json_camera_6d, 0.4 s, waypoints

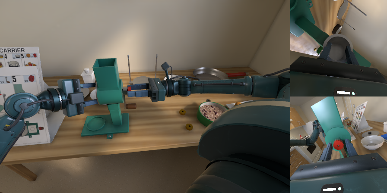R -54 -22 481, -99 7 -9, -11 -50 86, 42. L -167 -15 468, 65 -17 74, -5 -98 -19, 45. Base. Head -36 39. Camera 469, 0 -78 -63
{"right": {"position": [-0.054, -0.022, 0.481], "rotation": [-0.015, -0.862, -0.506, -0.111, -0.501, 0.858], "gripper": 0.042}, "left": {"position": [-0.167, -0.015, 0.468], "rotation": [-0.760, -0.087, 0.644, -0.047, -0.981, -0.188], "gripper": 0.045}, "base": [0.000, 0.000, 0.000], "head": [-0.630, 0.681]}

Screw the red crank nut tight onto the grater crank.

{"right": {"position": [-0.054, -0.022, 0.481], "rotation": [-0.015, -0.853, -0.521, -0.111, -0.516, 0.849], "gripper": 0.024}, "left": {"position": [-0.166, -0.015, 0.468], "rotation": [-0.760, -0.085, 0.645, -0.051, -0.981, -0.190], "gripper": 0.049}, "base": [0.000, 0.000, 0.000], "head": [-0.629, 0.681]}
